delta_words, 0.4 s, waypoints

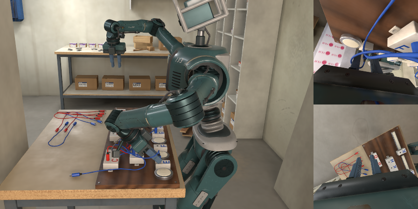R -209 294 1541, 5 96 26, 98 0 -20, 26. L 13 511 936, 66 73 18, -26 0 97, 26. Base. Camera 1432, 1 31 95, 100 -3 0

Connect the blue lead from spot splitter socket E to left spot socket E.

R right 0 L left 106 up 79 near 21 tipnear 5 cw 1 tipleft 19 open 1 B500500500
